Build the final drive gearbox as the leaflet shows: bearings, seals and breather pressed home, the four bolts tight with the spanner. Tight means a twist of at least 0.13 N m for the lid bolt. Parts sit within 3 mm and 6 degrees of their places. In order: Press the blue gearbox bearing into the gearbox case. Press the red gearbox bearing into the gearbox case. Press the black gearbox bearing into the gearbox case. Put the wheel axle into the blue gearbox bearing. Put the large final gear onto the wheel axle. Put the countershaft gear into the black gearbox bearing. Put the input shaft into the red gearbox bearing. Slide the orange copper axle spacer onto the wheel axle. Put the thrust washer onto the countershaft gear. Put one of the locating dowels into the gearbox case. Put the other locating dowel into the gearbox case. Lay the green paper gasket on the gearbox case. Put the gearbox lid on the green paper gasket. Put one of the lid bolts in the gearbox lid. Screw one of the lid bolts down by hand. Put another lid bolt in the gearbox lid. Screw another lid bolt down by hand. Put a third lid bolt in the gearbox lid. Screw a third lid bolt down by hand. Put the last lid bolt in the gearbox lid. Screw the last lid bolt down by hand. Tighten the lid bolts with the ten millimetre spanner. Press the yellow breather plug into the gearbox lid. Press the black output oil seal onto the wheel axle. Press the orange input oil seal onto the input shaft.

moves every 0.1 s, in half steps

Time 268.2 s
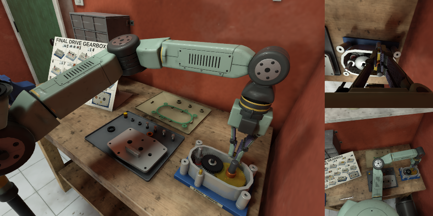C532 R558583329500600500587500451006e478531371

hold
hold
R500504500500500500514
R500504500500500500509
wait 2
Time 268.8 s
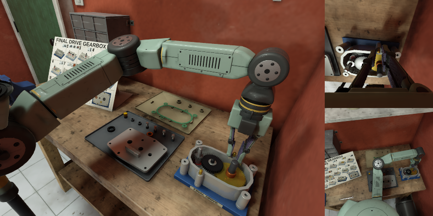C532 R558584329500600500587500451016e478531371

hold
hold
R500480500
R497464503500500500508
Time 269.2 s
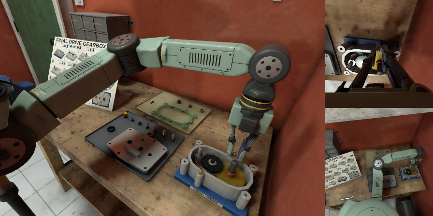C532 R557581329500600500587500451016e478530371

R487466518
R477480539
R461498563500502500500
R449510582500504500500
